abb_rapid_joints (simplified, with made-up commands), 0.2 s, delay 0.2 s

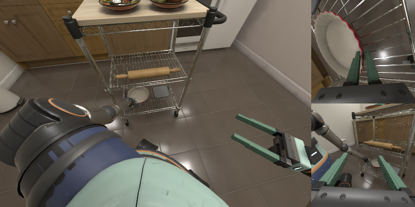R joints 6 22 9 122 -71 86 -40, 341 -105 727, 5 100 -7, 98 -6 -18, 80. L joints 20 26 -8 26 -144 18 -91, 459 511 220, 49 23 -84, -77 -35 -54, 13. Torso joints 21. Camera 99 40 1030, 47 32 -82, 56 -83 0
T_ROB_R: MoveAbsJ [5.7,22.2,9.0,122.2,-71.4,85.9,-40.2], v10, fine, tool0;
T_ROB_R: g_MoveTo 80.0;
T_ROB_L: MoveAbsJ [20.5,25.7,-8.0,26.2,-144.4,18.4,-90.9], v10, fine, tool0;
T_ROB_L: g_MoveTo 13.0;
Set_torso [20.9];

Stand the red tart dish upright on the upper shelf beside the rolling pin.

T_ROB_R: MoveAbsJ [5.8,22.2,9.0,122.2,-71.4,85.9,-40.1], v10, fine, tool0;
T_ROB_L: MoveAbsJ [23.1,25.3,-8.8,21.4,-139.3,16.8,-96.5], v100, fine, tool0;
T_ROB_L: g_MoveTo 0.2;
